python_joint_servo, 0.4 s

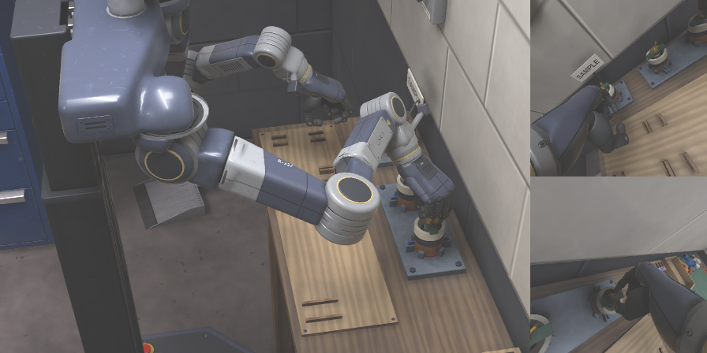R joints 18 72 -92 78 37 -97 109, 569 -120 100, 1 1 -100, 66 -75 0, 6, tips 5 33 123, 17 63 125, 7 44 70, -10 41 62, -22 40 56. L joints 70 34 -91 125 16 -89 37, 419 181 120, 0 -1 -100, -100 -2 0, 12, tips 18 -28 106, 18 -66 108, 6 -43 74, -10 -40 66, -21 -39 59. Torso joints 607. Base. Camera 112 -1357 1299, 8 76 -64, 99 -14 -5
right.servo_j([0.315, 1.261, -1.597, 1.357, 0.653, -1.684, 1.902])
right.gripper.move(0.006)
right.move_thumb(0.005, 0.033, 0.123)
right.move_index(0.017, 0.063, 0.125)
right.move_middle(0.007, 0.044, 0.070)
right.move_ring(-0.010, 0.041, 0.062)
right.move_little(-0.022, 0.040, 0.056)
left.servo_j([1.226, 0.602, -1.581, 2.189, 0.274, -1.554, 0.648])
left.gripper.move(0.012)
left.move_thumb(0.018, -0.028, 0.106)
left.move_index(0.018, -0.066, 0.108)
left.move_middle(0.006, -0.043, 0.074)
left.move_ring(-0.010, -0.040, 0.066)
left.move_little(-0.021, -0.039, 0.059)
torso.move(0.607)
base.move(0.000, 0.000, 0.000)

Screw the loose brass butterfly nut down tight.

right.servo_j([0.299, 1.260, -1.587, 1.340, 0.657, -1.709, 1.922])
right.gripper.move(0.007)
right.move_thumb(0.015, 0.031, 0.124)
right.move_index(0.015, 0.064, 0.125)
right.move_little(-0.021, 0.039, 0.057)
left.servo_j([1.229, 0.601, -1.584, 2.192, 0.274, -1.554, 0.648])
left.move_index(0.017, -0.066, 0.108)
